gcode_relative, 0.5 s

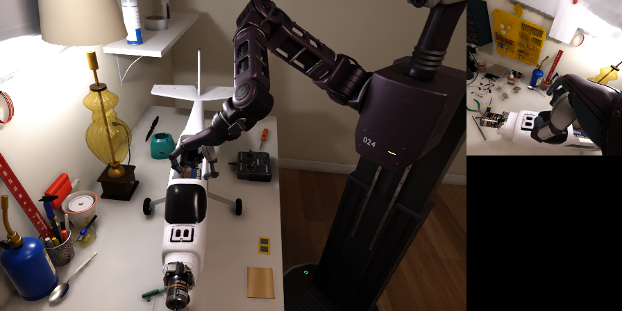R 580 -174 435, 30 20 -93, 58 -82 1, 30, tips 13 10 91, 13 69 92, 5 37 62, -8 34 55, -18 33 50. Camera 842 249 842, -54 -61 -58, -77 63 5

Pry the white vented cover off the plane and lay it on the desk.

G91 G1 X2.5 Y-32.3 Z-92.7 A0.3 B1.5 C13.2 S30.8
